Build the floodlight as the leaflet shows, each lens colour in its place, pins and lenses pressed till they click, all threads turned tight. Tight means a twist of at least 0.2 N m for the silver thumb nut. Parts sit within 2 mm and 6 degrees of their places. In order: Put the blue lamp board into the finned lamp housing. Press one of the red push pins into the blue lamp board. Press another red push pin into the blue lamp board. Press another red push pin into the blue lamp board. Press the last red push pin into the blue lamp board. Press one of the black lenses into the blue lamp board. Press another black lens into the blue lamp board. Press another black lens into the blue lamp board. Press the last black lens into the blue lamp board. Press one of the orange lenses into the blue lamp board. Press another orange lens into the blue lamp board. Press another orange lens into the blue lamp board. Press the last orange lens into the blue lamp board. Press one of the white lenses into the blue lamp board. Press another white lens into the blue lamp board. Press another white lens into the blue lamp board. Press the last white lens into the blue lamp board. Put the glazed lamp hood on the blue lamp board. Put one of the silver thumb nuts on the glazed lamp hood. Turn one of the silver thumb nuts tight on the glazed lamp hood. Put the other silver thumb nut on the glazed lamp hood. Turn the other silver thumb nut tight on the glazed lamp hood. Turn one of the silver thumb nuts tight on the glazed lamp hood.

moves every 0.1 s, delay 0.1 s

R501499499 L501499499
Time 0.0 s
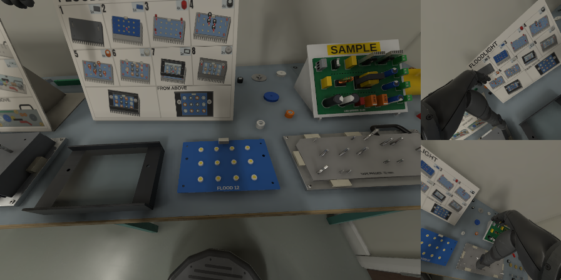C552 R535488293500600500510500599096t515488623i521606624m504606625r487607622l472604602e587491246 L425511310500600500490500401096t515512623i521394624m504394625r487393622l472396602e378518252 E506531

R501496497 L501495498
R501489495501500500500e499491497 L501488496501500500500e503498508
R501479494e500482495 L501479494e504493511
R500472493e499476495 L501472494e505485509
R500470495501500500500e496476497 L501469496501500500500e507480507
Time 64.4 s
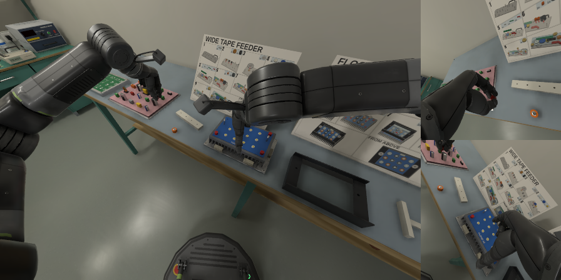C550 R518583319501600502502498600070t515488623i516604624m506543576r490540566l479539560e597529285 L447583369500600500494500400004t515465624i524448626m506445625r490457556l478458551e391558292 E504542

B503490500
R502499499 L502498499 B506478500
B509466500
B511455500
B514446500
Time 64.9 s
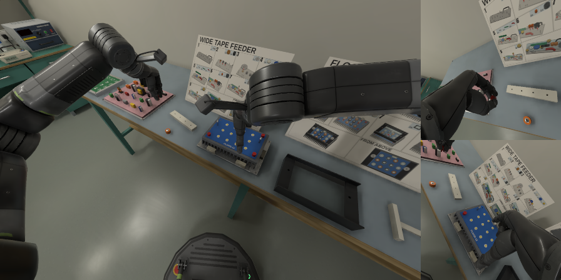C550 R519582319501600502502498600071t515488623i516604624m506543574r490540566l479539560e597530285 L448583370500600500494500400004t515465624i524448626m506445625r490457556l478458551e391558292 E504542

B516441500
B517436500
B517435500
B517434500
B516438500
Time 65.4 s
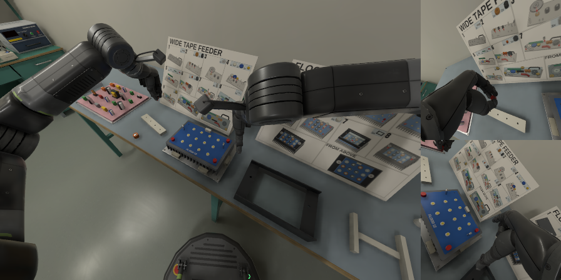C550 R519583319501600502502498600071t515488623i516604624m506543574r490540566l479539560e594530284 L447583369500600500494500400004t515465624i524448626m506445625r490457556l478458551e388558291 E504542

B515443500
B513450500
B511459500
B508468500
B505480500
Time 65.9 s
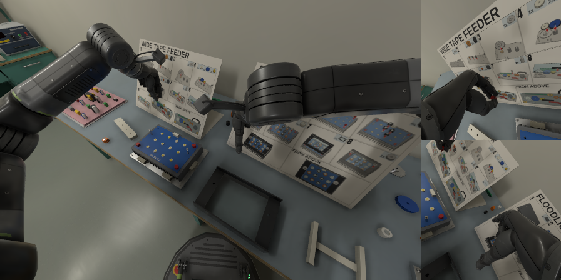C551 R518583319500600502502498600071t515488623i516604624m506543574r490540566l479539560e594529285 L446582369500600500494500400004t515465624i524448626m506445625r490457556l478458551e388558291 E504542

B502491500
hold
hold
hold
hold
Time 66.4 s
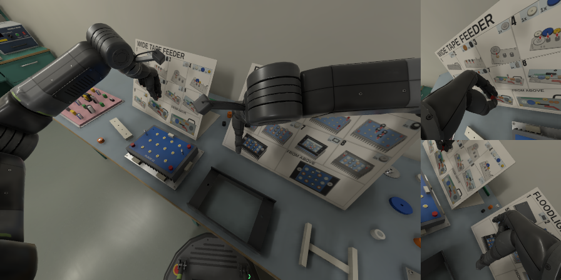C550 R518582319501600502502498600071t515488623i516604624m506543574r490540566l479539560e597529285 L447583369500600500494500400004t515465624i524448626m506445625r490457556l478458551e392558292 E504542

hold
hold
hold
hold
R500486499t500507501i500495501 L499503489500498500500
R501472499500501500500t500513501i500489501 L497508477501497500500t500494498
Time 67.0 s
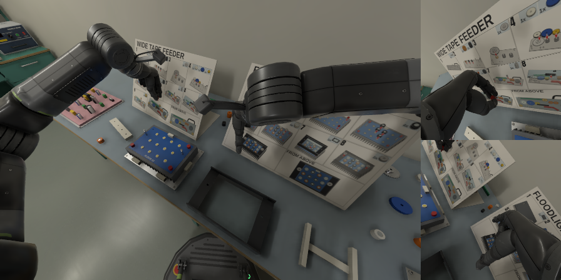C550 R518583319501600502502498600071t515488623i516604624m506543574r490540566l479539560e597529285 L447583369500600500494500400004t515465624i524448626m506445625r490457556l478458551e391558292 E504542

R501456499500502500500t500515501i500488500 L495513465501495501500
R500448498500502500500 L494515459502494501500
R500442499500502500500i499492499 L495519457501494501500t500492498i499504498m500505498
R500443499500502500500t499503498i499488500 L495520461501494501500t500491498
R501441500500503500500t500508499i500487500 L496520471501495500500t501489497i499504498m500506497
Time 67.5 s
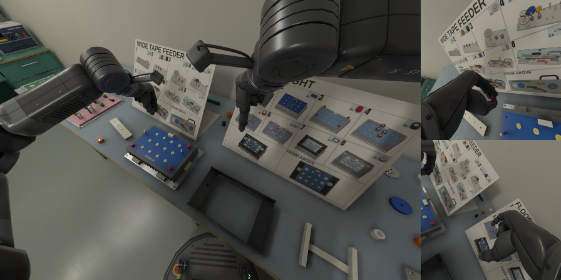C550 R518562319501600502505498600047t515504625i515589625m506543574r490540566l479539560e596520281 L444590353499600503503503400004t514466624i524448625m506445625r490457556l478458551e382561283 E504542

R502442499500503500500t500512500i500495500e490474488 L498518483500496500500
R505442500500503500500t500501500i500499500e492475486 L500511492i499505499
R513447500500502500500t500504500i500494500r500500499l500501499 L501503497500499501500
R530463501500502500500t500501500i500498500r500501500l500501500
R547480503500503500500t500504500i500499500r500500501 L502498499500500500500
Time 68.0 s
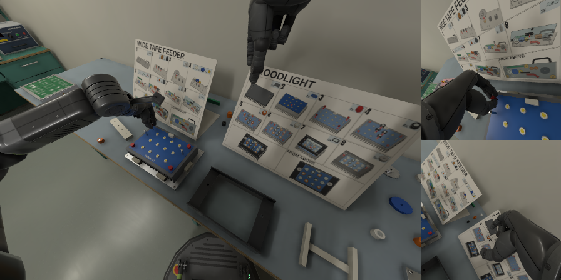C550 R520533320501600502510498600034t515511624i515577625m506543574r490540566l479539560e592508275 L443597345498600504509504400004t514465624i524449626m507445625r490457556l478458551e379564279 E504542

R558492505500503500500t500501500i500501500r500500501
R559497505500502500500t500504500i500495500r500500499l500500499
R558499504500502500500t500502500i500500501r500500499l500499500
R557500504500503500500t500503500i500498500
R557499504500503500500t500501500i500502500r500500501e528515478
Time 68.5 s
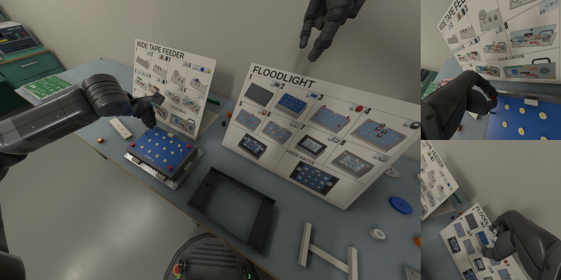C550 R547527322500600501514499599027t515516624i515574626m506543574r490540565l478539559e608515267 L443597345498600503509504400004t514466624i524449626m507445625r490457556l478458551e379564279 E504542

R559499504500503500500
R559499504 L500499499
R558500504500502499500
R557499504500503499500
R557499505500503500500 Lt502489497
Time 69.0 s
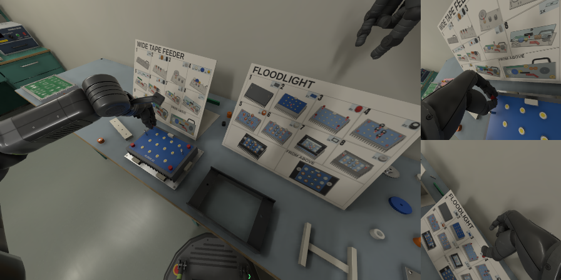C550 R576528325500600501518499598027t515517624i515576626m506543574r490540566l478539560e621524256 L443597345498600503509504400004t514466624i524449626m507445625r490457556l478458551e378564279 E504542

R558499505500503500500
R558499504
R557499504500502499500e508507487
R557499504500503500500
R557498504501503500500
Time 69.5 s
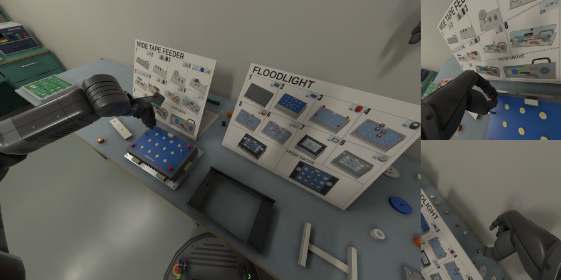C550 R606528327500600501522499598027t515517624i515576626m506543574r490540566l478539560e626530249 L443597345498600503509504400003t515465624i524450625m507444625r490457556l478458551e378564279 E504542

R557500504501503500500
R554506504500503499500
R549514504500503499500
R532531502500503499500
R516547500
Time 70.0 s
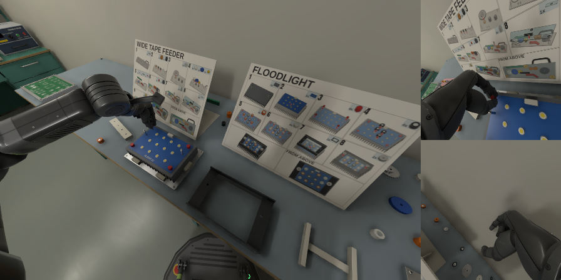C550 R634530330500600501527500596027t515517624i515576626m506543574r490540566l478539560e628533247 L443597345498600503509504400003t515465624i524450625m507444625r490457556l478458551e378564279 E504542

R504556499500502500500
R500555499501503500500
R498556499500503500500
R498556499500502500500
R498557499500502500500
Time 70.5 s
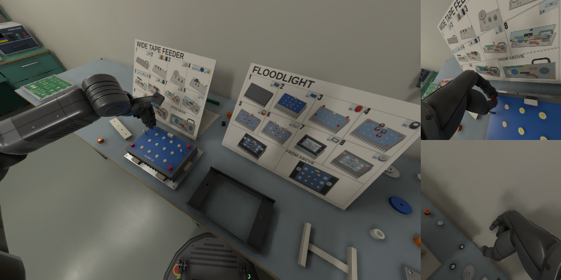C550 R639558330500600500531499595027t515517624i515576626m506543574r490540566l478539560e634546238 L443597345498600503509504400003t515465624i524450625m507444625r490457556l478458551e378564279 E504542

R499557499500503500500
R499556499
R499557499500502500500
R499554499500502500500
R499550499501503500500
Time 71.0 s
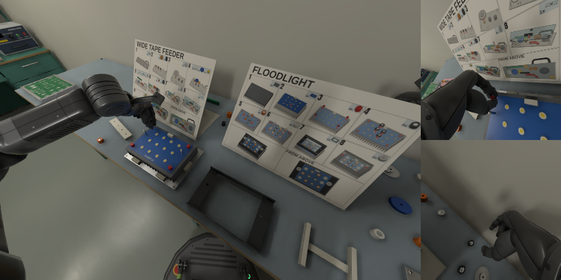C550 R638587330501600500535500594027t515517624i515576626m506543574r490540566l478539560e636554230 L443597345498600503509504400003t515465624i524450625m507444625r490457556l478458551e378564279 E504542

R499541499
R499530499500501500500e501501499
R500515499500501500500e501498500
hold
R499499499
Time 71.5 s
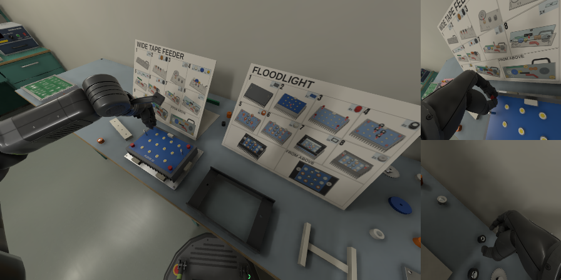C550 R638607330500600500538500593027t515517624i515576626m506543574r490540566l478539560e636556229 L443597345498600503509504400003t515465624i524450625m507444625r490457556l478458551e378564279 E504542

hold
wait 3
L498500500
R499498500
hold
R499498499
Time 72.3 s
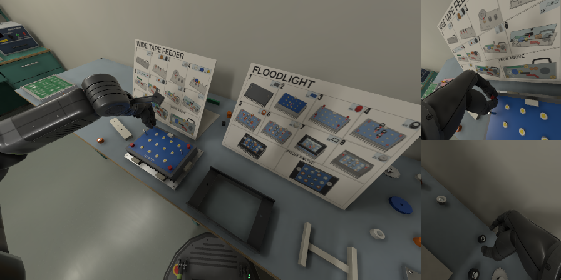C550 R638607330500600500538500593027t515517624i515576626m506543574r490540566l478539560e636555229 L443597345498600503509504400003t515465624i524450625m507444625r490457556l478458551e378564279 E504542

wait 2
L498500499
L498501499
L498502499e499497499
L499502499
L499502499
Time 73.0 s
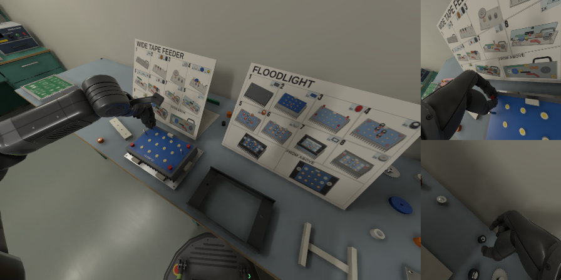C550 R638607330500600500538500593027t515517624i515576626m506543574r490540566l478539560e636555229 L442598345498600503509503400003t515465624i524450625m507444625r490457556l478458551e378564278 E504542

L499502499
L499503499
L499503499t502490497i498503499m499508497
Lt502491497i499502499m499507497
Lt502490497i499503499
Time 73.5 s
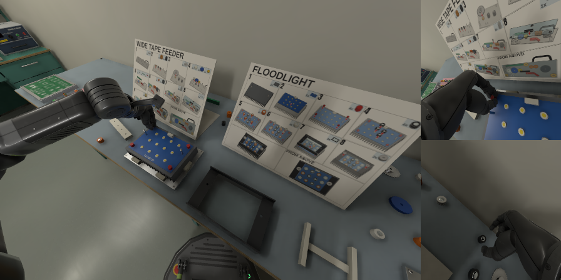C550 R638606330500600500538500593027t515517624i515576626m506543574r490540566l478539560e636555229 L442599345498600504509504400003t515465624i524449626m507445625r490457556l478458551e378564278 E504542

Li499504498
hold
hold
L499502499t501484494i498507497m499509495
L499504499t501481493i497508497m499511495
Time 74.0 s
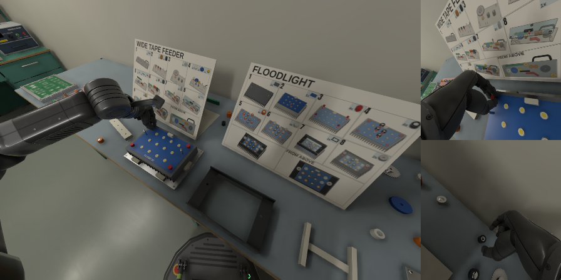C550 R638606330500600500538500593027t515517624i515576626m506543574r490540566l478539560e636555229 L442599345498600504509504400003t516465624i524449625m506445625r490457556l478458551e378564278 E504542

L499506499t501480493i497509497m500511495
L498507499t501481493m500511495
L498508499i498509496
L498509499
L498509499
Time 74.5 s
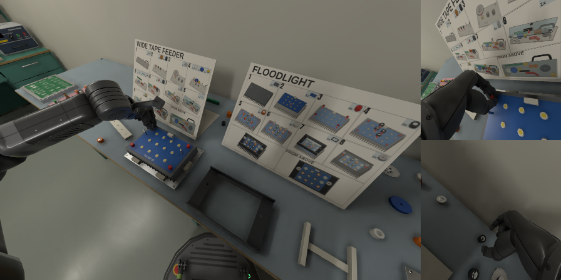C550 R638607330500600500538500593027t515517624i515576626m506543574r490540566l478539560e636555229 L442600346499600504509504400001t516463624i524450626m506445625r490457556l478458551e377565278 E504542

hold
L499503499
L499500499
L499500500t499482493i497507497
hold
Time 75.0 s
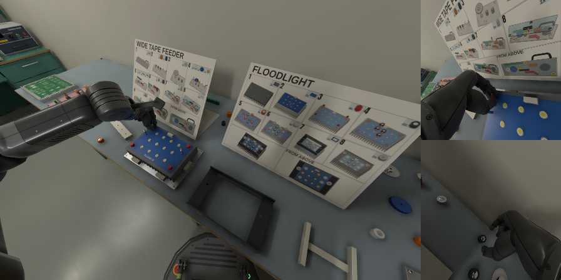C550 R638606330500600500538500593027t515517624i515576626m506543574r490540566l478539560e636555229 L442601345498600504509504400001t516463624i524450625m505445625r490457556l478458551e377565278 E504542

L499500499
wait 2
L499499499t500491497i499504498m500506497
L499498499t501500500i500501500m500501500
L499495500t500501500i500499500m500499500
L499492500t500502500i500499500m500499500
L498489502i500498499m500498499
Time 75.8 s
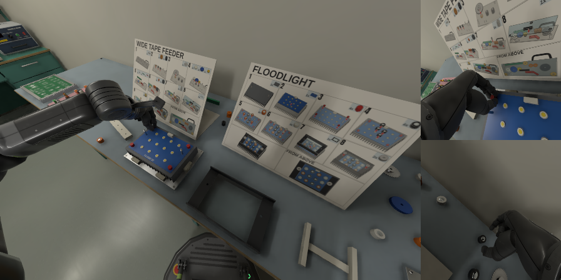C550 R638606330500600500538500593027t515517624i515576626m506543574r490540566l478539560e636555228 L442600345498600503509503400004t516465624i524448626m505444626r490457556l478458551e378564278 E504542

L498488505t500502499i500497499m500498499
L497492511t499508500i500487500m500491500r500500503l500501503
L497498515t499510501i500485501m500489501r500501504
L498502511t499507501m501491501r500502507l501502506
L499504504m501495500
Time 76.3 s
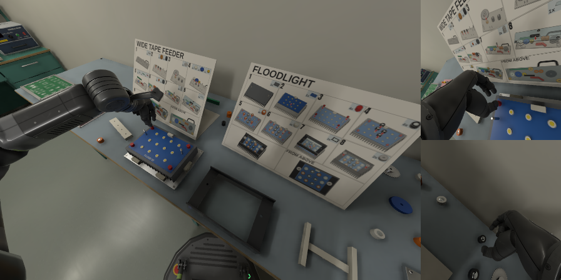C550 R638606330500600500538500593027t515517624i515576626m506543574r490540566l478539560e636555229 L441597350498600503509503400021t515472624i524437625m505436625r490458558l478459553e379564280 E504542

L499504499r500500503l500500503
L499505499r500500502l500500502
L498507500r500500502l500500502
L498507500
L498507500t499500500r500500502
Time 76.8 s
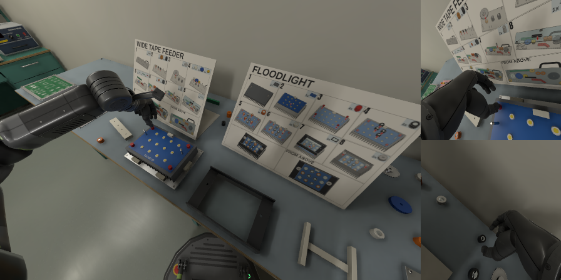C550 R638606330500600500538500593027t515517624i515576626m506543574r490540566l478539560e636555229 L441598351499600504509504400029t516475624i524432626m506431625r490459564l478460558e379564281 E504542

Lr500501501
hold
hold
R497504501t500505500i500495500 L498502499t499501501i499498500m500499500
R495510502 L498498498
R496513501i500495500 L498493498
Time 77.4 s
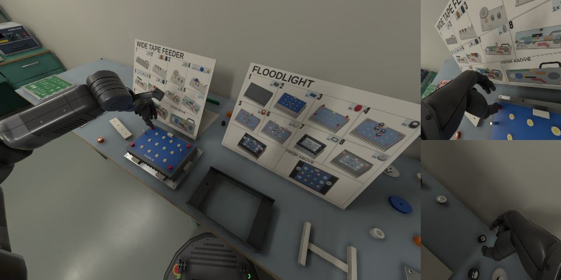C550 R638607330500600500538500592026t515518624i515575626m506543574r490540566l478539560e636556229 L441598351499600503509503400030t516475624i524431626m506431625r490460566l478460559e379564281 E504542

R498512500t500504500i500494500 L498488498
R499509499t500504500 L495480495501497500500
R499506499i500494500 L490476489500493500500
R499502499t500504500i500494500 L477477479500489500500t500500499e489487486
Rt500504500i500494500 L466481470500488500500
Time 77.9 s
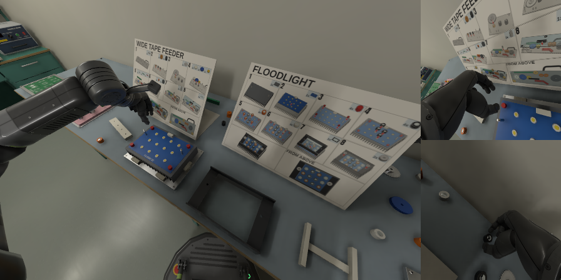C551 R637613330500600500538500593015t515525624i516567626m506543574r490540566l478539560e636556229 L439591349498600503513504401032t515477625i523430626m506430625r490460566l478460559e379562279 E504542

Rt500504500i500494500 L459486463500487500500
Rt499504500i500494500 L457490461499487500500
Rt500501500i500497499 L456493460499487500500
Rt501505499i501494498m500500499r500500499l501501499 L457495461499488499500
R500497500t501510497i501490496m500500497r500500497l501500497 L457496460499488499500
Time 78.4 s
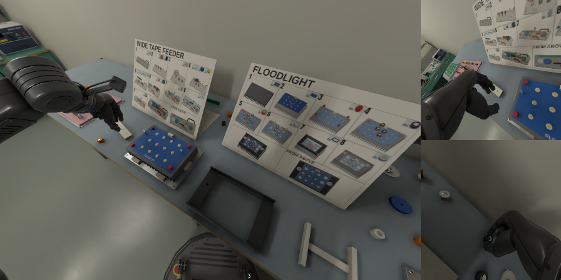C550 R637613331500600500538500593009t515528625i515561626m506543574r490540566l478539560e636556230 L420584332498600503535504406032t515477624i523430626m506430625r490460566l478460559e368558261 E504542

R500494499t501513496i501489496l501501497 L457496460499488500500
R500490499m500500497r500500497 L458496462499489500500
R499487499t501513497i502489497m500500497r500500497l501500497 L461497464499490500500
R499479500500499500500m500500497r500500497l500500498 L468497471499491500500
R500470500500498500500m500500497r500500497l500500498 L476498479500493500500
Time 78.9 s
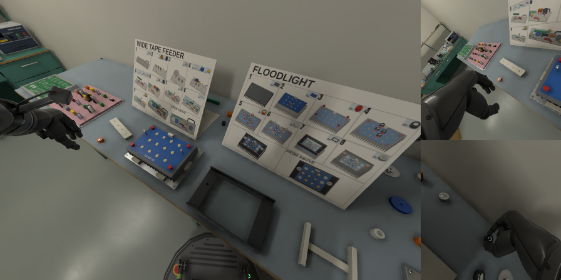C550 R637610331500600500538500593008t515529624i516559625m506544570r490540562l479540556e636556229 L399583312498600502553502415032t515477624i523430626m506430625r490460566l478460559e361554233 E504542

R501459500500497500500m500500497r500500497l500500498 L487498489
R500449501500496500500
R500443501500496500500m500500497r500501497l500501498
R499442501499496500500
R499442500499496500500t502511497m500500497
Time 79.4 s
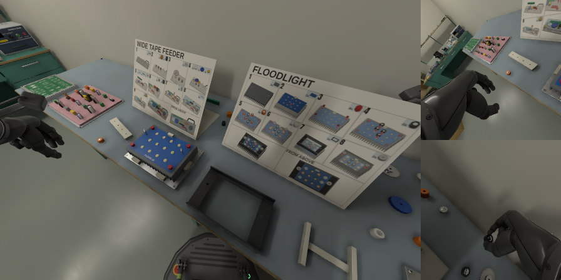C550 R638589331500600501533499594007t515529624i516560626m506544566r491540558l479540553e636554230 L392582306498600502558502419032t515477624i523430626m506430625r490460566l478460559e361553223 E504542

R500442500500495500500m500501498r499501499l500501499e497485514 L499500500
R500441500500495500500e496481514 Le500503501
R500441500500496500500
R499442500500496500500r500502499
R499444500500496500500
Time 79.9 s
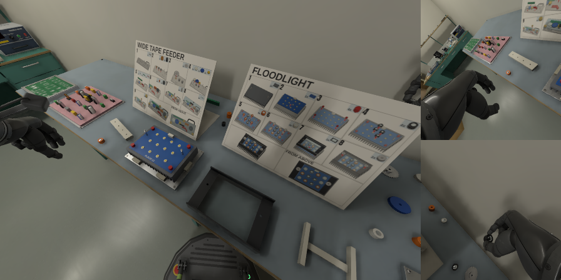C550 R638560331500600500525500597008t515529624i516560626m506545563r490542556l478541551e634546238 L392583307498600502558502419032t515477624i523430626m506430625r490460566l478460559e361554224 E504542

R499453499500496500500
R499464498500497500500
R498470497500498500500e493481507
R496471494500498500500e493474497
R488471483500497499500e497478488
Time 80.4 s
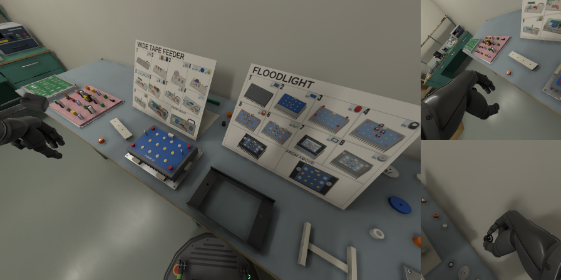C550 R637537330500600500519500598008t515529624i516560626m506545563r490543556l478541551e630536245 L392583307498600502558502419032t515477624i523430626m506430625r490460566l478460559e361554224 E504542

R477473472500495499500e501489484
R462484472500495500500e504499486
R451495481500495500500e503502492
R444499493500495500500e499497501
R442501501499495500500e496494506
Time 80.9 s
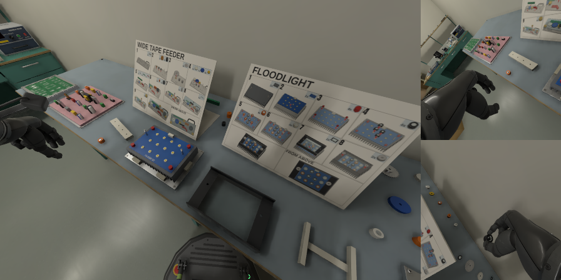C550 R623527320501600501512499599008t515529624i516560626m506545563r490543556l478541551e630531239 L392583307498600502558502419032t515477624i523430626m506430625r490460566l478460559e361554224 E504542

R441500505499496501500t503512497e493489511
R441500505499496501500
R442500505500496501500
R442499505500495501500
R442499505500495500500
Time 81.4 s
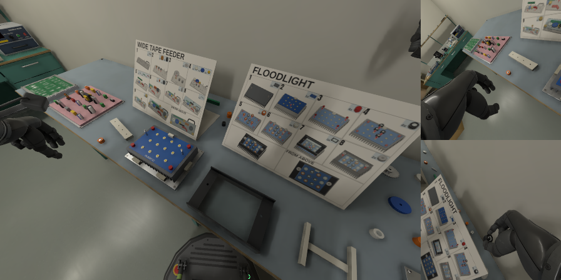C550 R593528321501600500505500600008t516529624i516560626m506545563r490543556l478541551e627526245 L392583307498600502558502419032t515477624i523430626m506430625r490460566l478460559e362554224 E504542

R443500505500496500500e483481518
R443500505500496501500e480480519
R443499505500496501500e478481520
R443499505500495500500e475482523
R444499505500495500500e473482522
